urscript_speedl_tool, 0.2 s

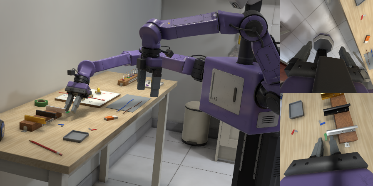R -256 512 1663, -22 74 -63, -95 0 32, 24. L 56 343 1425, 0 100 0, -45 0 89, 94. Camera 1353, 2 24 97, 100 -8 0

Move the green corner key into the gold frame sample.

speedl(in_tool([-0.016, 0.000, 0.020, 0.00, 0.00, 0.00]), a=5) # right
rq_move(191) # right
speedl(in_tool([0.000, 0.000, 0.000, 0.00, 0.00, 0.00]), a=5) # left
rq_move(0) # left
